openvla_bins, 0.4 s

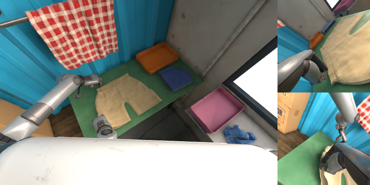R -198 188 641, -5 42 91, -55 -77 33, 0, tips 15 40 124, 23 46 123, 6 50 125, -13 48 120. L -277 -45 803, 0 29 96, -84 52 -16, 3, tips 12 -39 122, 24 -57 126, 6 -59 127, -13 -57 122. Base. Head 2 62. Camera 741, 0 -47 -88

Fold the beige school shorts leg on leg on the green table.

128 128 128 128 128 128 0 128 128 128 128 128 128 128 128 128 128 128 128 127 130 129 121 130 129 149 130 140 128 129 115 127 128 118 126 127 115 127 128 128 128 128 128
